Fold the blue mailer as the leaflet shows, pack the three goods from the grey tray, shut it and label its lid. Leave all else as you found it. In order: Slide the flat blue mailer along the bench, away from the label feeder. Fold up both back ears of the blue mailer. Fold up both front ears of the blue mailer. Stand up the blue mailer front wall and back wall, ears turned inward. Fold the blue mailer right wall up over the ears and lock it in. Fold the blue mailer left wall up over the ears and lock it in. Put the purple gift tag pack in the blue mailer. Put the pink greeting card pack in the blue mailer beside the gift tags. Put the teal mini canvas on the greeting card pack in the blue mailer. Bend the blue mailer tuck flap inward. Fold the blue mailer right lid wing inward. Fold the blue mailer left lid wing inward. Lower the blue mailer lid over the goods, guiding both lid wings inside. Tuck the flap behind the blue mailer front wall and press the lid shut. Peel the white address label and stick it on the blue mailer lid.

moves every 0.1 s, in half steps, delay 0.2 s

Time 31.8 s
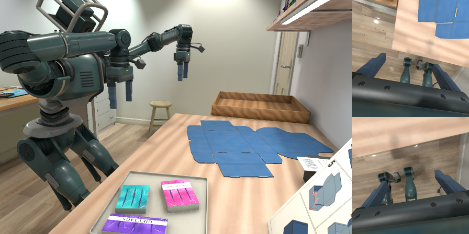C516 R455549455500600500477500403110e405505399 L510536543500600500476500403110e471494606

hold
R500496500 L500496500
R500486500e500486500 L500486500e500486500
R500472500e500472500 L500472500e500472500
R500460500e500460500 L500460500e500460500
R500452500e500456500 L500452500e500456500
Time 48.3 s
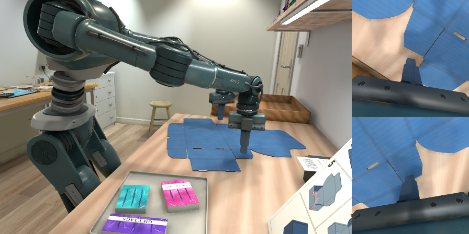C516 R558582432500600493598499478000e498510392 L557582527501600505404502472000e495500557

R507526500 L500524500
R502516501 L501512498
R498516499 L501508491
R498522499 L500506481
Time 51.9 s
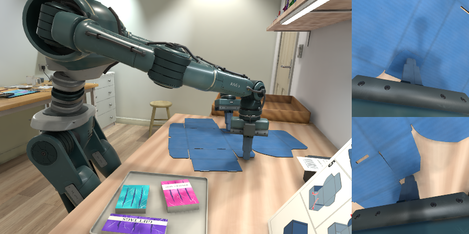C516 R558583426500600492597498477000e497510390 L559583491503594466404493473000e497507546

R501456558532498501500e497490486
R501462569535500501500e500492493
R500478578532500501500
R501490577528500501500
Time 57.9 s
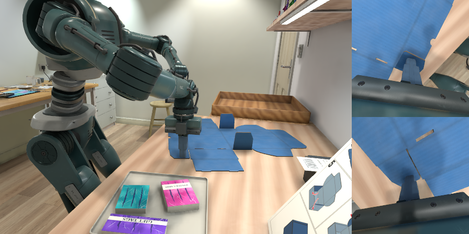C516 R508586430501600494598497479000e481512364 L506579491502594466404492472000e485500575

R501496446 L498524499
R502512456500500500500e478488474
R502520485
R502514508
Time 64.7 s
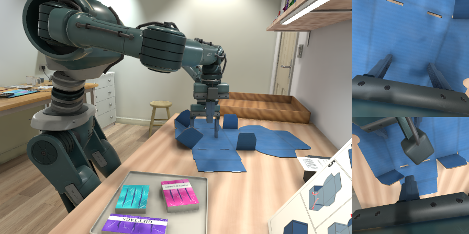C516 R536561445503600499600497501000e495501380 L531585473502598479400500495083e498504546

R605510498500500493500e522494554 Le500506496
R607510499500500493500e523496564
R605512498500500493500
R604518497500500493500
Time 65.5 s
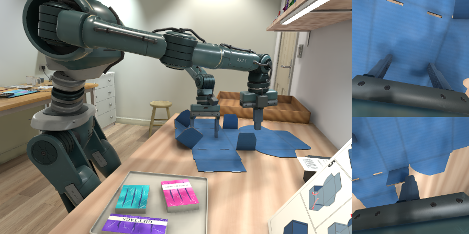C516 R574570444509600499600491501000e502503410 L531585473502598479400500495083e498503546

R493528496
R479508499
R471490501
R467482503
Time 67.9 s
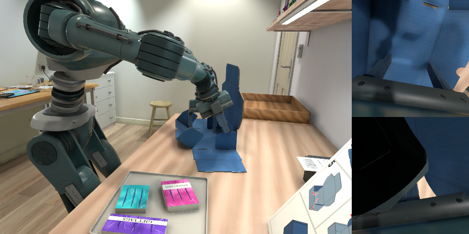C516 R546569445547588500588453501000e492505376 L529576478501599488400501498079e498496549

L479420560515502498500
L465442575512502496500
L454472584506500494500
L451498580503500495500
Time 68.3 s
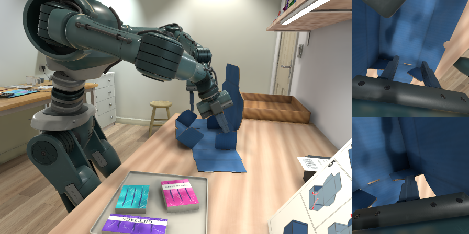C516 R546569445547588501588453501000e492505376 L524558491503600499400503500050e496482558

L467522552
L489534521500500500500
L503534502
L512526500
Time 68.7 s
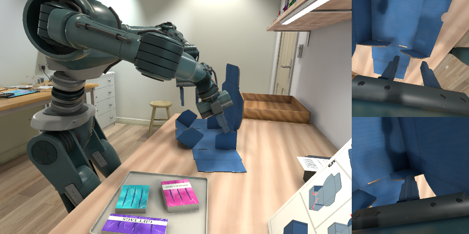C516 R546569445547588500588453501000e492505376 L517561502506600500400506500050e490483569

L519516500
L526508500
L538506500e508500488
L548508502e509500482
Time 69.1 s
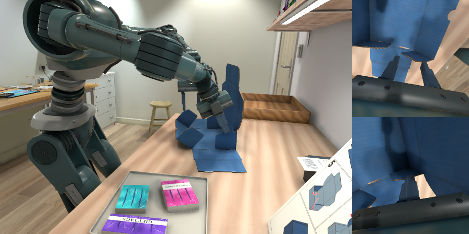C516 R546569445547588500588453501000e492505376 L520564502506600500400506500050e491485568

L554516504
L556520502
L553526503
L544530502
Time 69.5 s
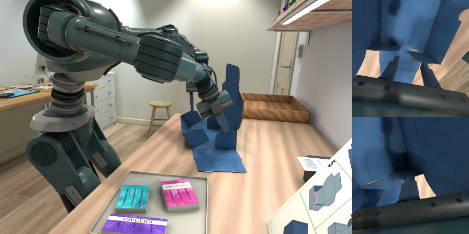C516 R546569445547588500588453501000e492506376 L531565502505600500400505500050e493486564

L528538501
L513544501
L502538501
hold
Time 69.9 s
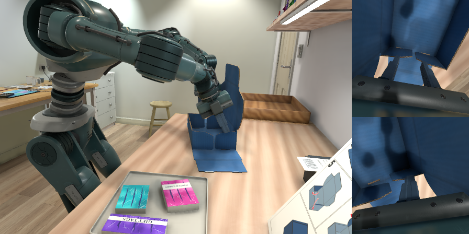C516 R546569445547588501588453501000e492506376 L537569502506600499400506500049e494489561

hold
R498500496498502506500
R495482492500506507500
R491476466501516510500
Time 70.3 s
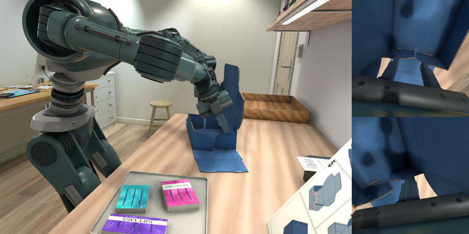C516 R546569445546589500589454501000e492505376 L537569502506600499400506500050e494489561

R487478435502526515500
R484492414504530519500
R482502408505530518500
R481508407505530518500
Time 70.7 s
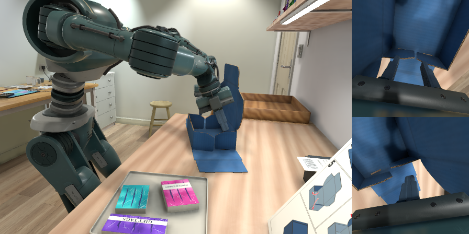C516 R542564433537593495592462486000e488503368 L537569502506600499400506500050e494489561

R484508409505530518500
R486512418504532519500e467488462
R488518429504532519500
R495524445505530518500
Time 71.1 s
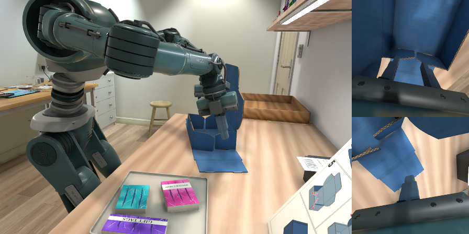C516 R538566414524597492590475464000e480501358 L537569502506600499400506500050e494489561

R499532457505530518500
R501538468505530518500
R504546474504530517500
R505566482503524514500
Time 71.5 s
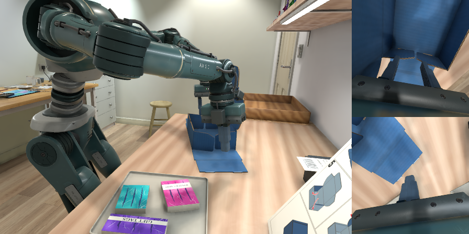C516 R537571404509599492582488444000e478503357 L537569502506600499400506500050e494489561

R503582488502516511500
R503568492501508506500
R504542498
R503520502
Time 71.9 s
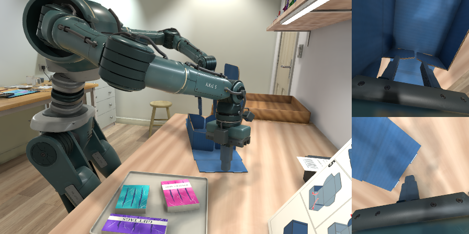C516 R537585401501600493575495433000e480509360 L537569502506600499400506500050e494489561

R503510507
R503510514
R503510521
R502510527
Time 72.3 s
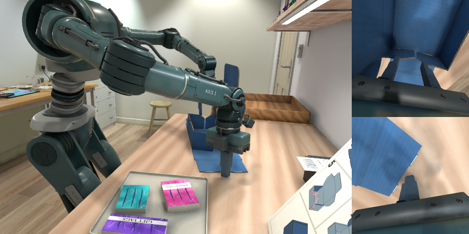C516 R537587401501600493574494433000e480509361 L537569502507600499400507500050e494489561

R502508527
R501500524
R500492522
R502476523509498501500
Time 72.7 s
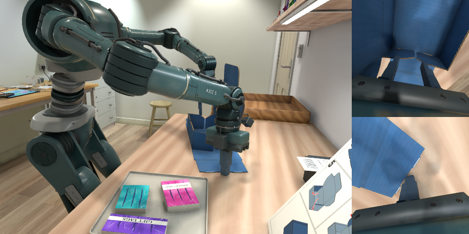C516 R537587403501600492574494433000e481510362 L537569502507600500400507500050e494489561

R502462523516498501500e492480486
R502456530526498500500
R501456539532498501500
R501458555532498501500
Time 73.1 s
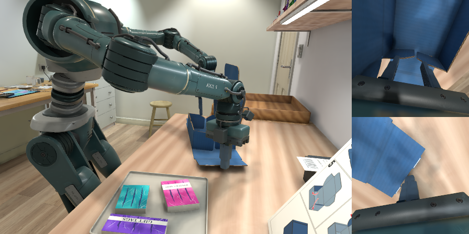C516 R537580406501600500574500433000e480507359 L538569503507600500400507500050e494489561

R501464569528498501500
R499482584518498502500
R497504579
R498536544493500500500
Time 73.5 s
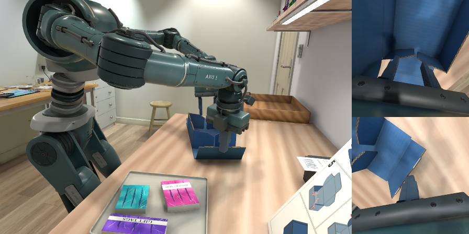C516 R537572418500598518574512434000e480507360 L538569503507600500400507500051e494489561

R501564506479500499500
R503572488474500500500e520514529
R503562492477500499500
R503536502484500499500
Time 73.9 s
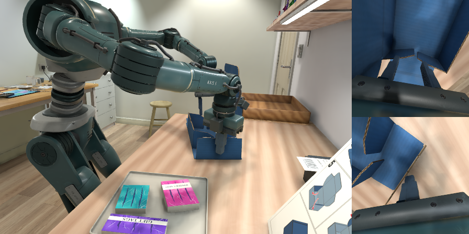C516 R536582422500600507574504433000e484510366 L538569503507600500400507500051e494489561

R502514508491500499500
R502496508
R502486508
R502470511509498501500
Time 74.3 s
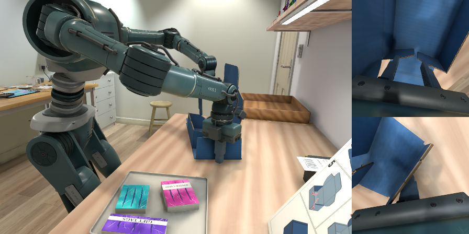C516 R536586422501600499574498433000e486511369 L538569503507600500400507500051e494489561

R503458518519500500500
R501450532525510494500
R499450547524520489500
R499454558519528486500
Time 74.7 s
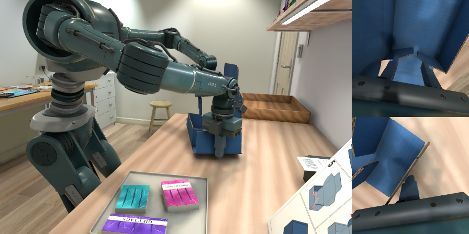C516 R536579425502600508572504431000e484509366 L537569502505600500400505500051e494489561

R499462561513532482500
R497476560511534483500
R497488550510534485540
R503478528510534485540e499496497
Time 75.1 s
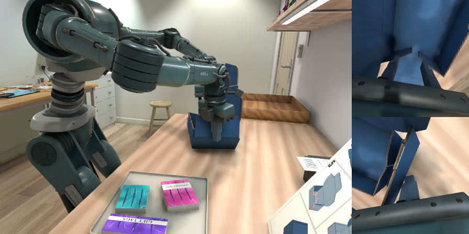C516 R535571436517597516556504417000e484509365 L538569502508600500400508499051e494489561

R513462513511534483540
R524452518507534481540
R530462531504532483535
R534484540499532483500
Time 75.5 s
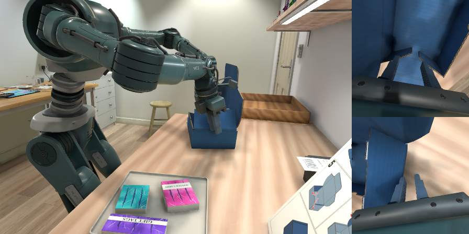C516 R537564440533593516534504406029e484508365 L538569502508600499400508499051e494489561

R534506540497532482500
R532528532497530479500
R528546520497526479497
R519560507499516487500
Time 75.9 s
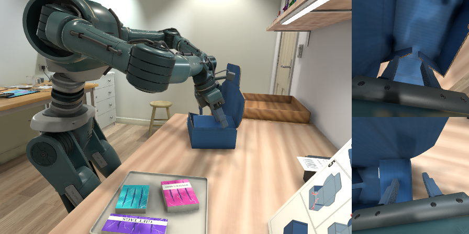C516 R543564448548588506513500401055e490512374 L538569502508600499400508499051e494489561

R509566501498506496488
R503564495e494522506
R502560489499500502496e493516500
R502548489
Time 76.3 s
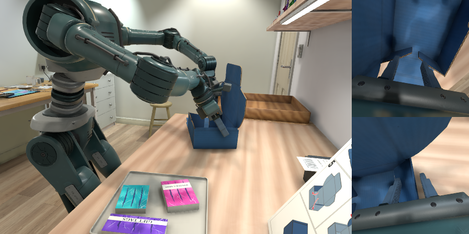C516 R545575450554584502506498400042e489518378 L538569502508600499400508499051e494489561

R502536489499500502460
R500524488
R501516484496502502500
R502510478
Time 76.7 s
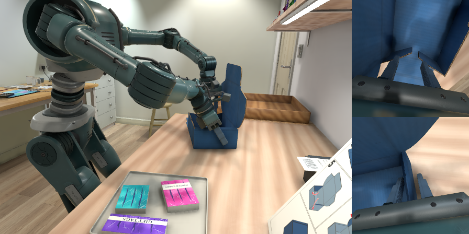C516 R545581450554584503506500400023e488520378 L538569502508600499400508499051e494489561

R503506476
R503502476
R504502479
hold
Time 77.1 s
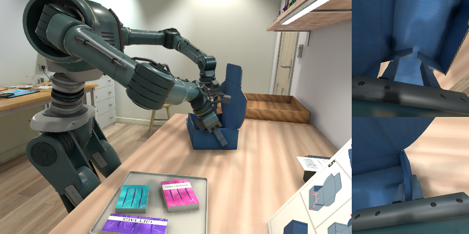C516 R545581447554584502505499400008e488520377 L538569501508600498400508500049e494489561

hold
hold
R503510492499500502507 L496520514
R502518497 L497514512
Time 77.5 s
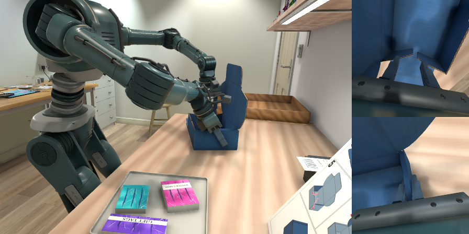C516 R545581447554584502505499400008e487520376 L538569501508600498400508500048e494489561

R502528497 L496512510
R502540497499500502507
R500548496498500503507
R499552494
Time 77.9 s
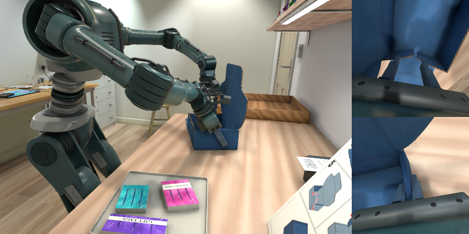C516 R545582447555584502506499400009e487521377 L537569502507600499400507500050e494489561

R500550493499502502507
R502544494498502499500
R502544494
hold
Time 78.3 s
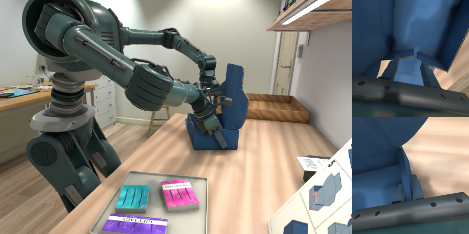C516 R545583447552585502506499400009e487521377 L537569502507600499400507500050e494489561

L498510503
L496496502501498503500
L496478507501494503460
L494468532502484501460
L494472562502472501460
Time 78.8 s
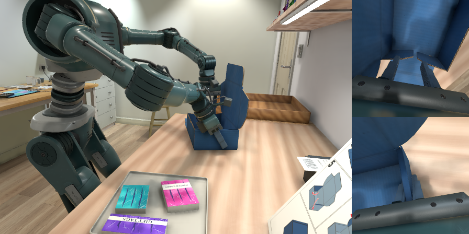C516 R545583447552585503506499400009e487521377 L536567503506600500400506498048e494488562

L492490587501466503461e465486558
L492502595501464503500e460490560
L494508596501464503500e455494559
L493510593501464503500
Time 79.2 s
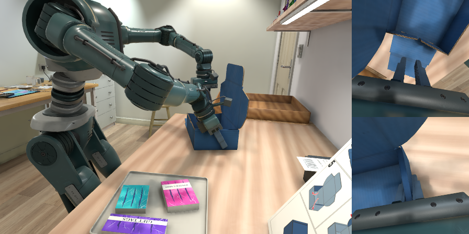C516 R545583447552585502506499400009e487521377 L534563519506600502403506475012e487485574

L496512585502464504500
L493518574502466504500
L497526557501466503500
L499532542501464503500
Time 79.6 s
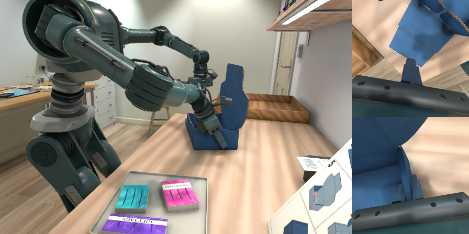C516 R545583447552585502506499400009e487521377 L531565537503600503413505451000e478486583

L503538533502464501500
L503546528502466501500
L502568520501474503500e506520494
L502584511501482503500
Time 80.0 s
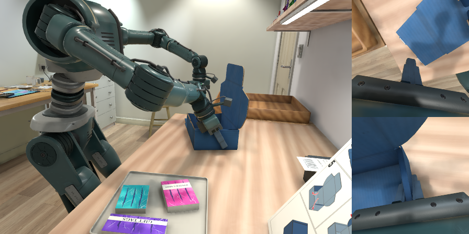C516 R545583447552585502506499400009e487521377 L530572545502600505428504431000e476489586

L504570505
L503544502
L504520498500500500500
L503510495
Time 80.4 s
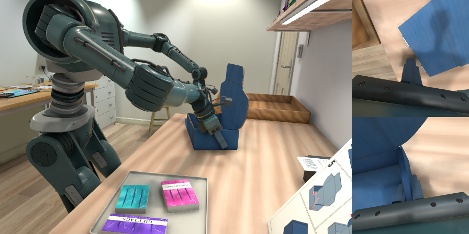C516 R545583447552585502506499400009e487521377 L530586547500600505434504425000e478495583

L504508486
L504508479
L504508474
L504506474
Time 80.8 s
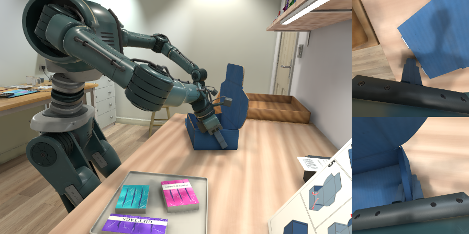C516 R545583447552586502506499400009e487521377 L530586546501600506434505425000e479495582

L505498477
L505490477
L506474475490502501500
L504464472482502498500
